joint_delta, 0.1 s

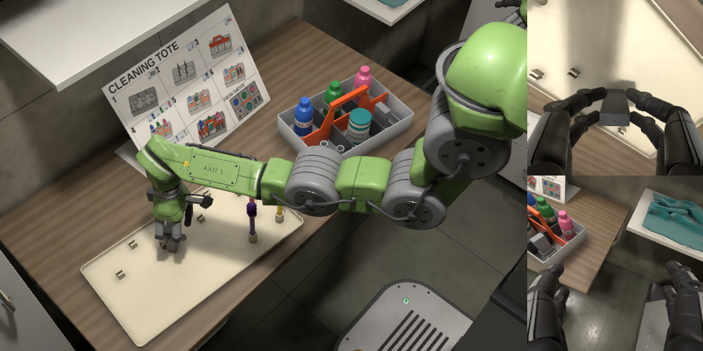R joints 79 -14 36 99 111 -145 67, 326 -488 260, 73 15 -67, 36 -92 18, 126, tips 18 -74 147, 18 74 147, -18 74 147, -18 -74 147. L joints 25 13 49 26 33 -105 -50, 539 413 90, 0 0 -100, -53 85 0, 21, tips 18 20 145, 18 -17 144, -18 -26 146, -18 27 146. Torso joints 839. Base. Camera -79 778 1204, 41 -43 -80, -73 -68 -1

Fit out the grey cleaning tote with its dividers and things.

Ri500500500m500500500 L501496513500506487505499t500500500i500500500m500508498r500492498 B500500500
